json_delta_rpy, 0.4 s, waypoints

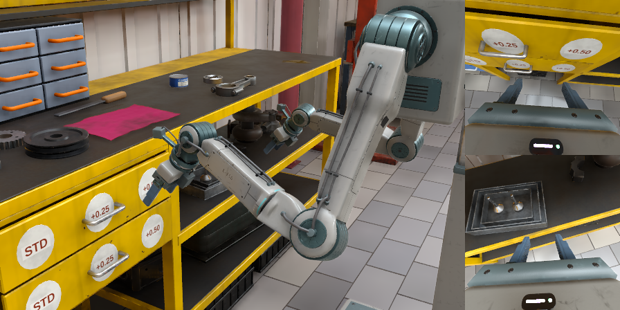R 645 -356 147, 64 -12 -76, -19 -98 0, 50. L 572 390 264, 58 2 -82, 2 -100 0, 80. Camera -220 1315 816, 50 -80 -35, -85 -53 0

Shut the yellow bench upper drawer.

{"done": true}
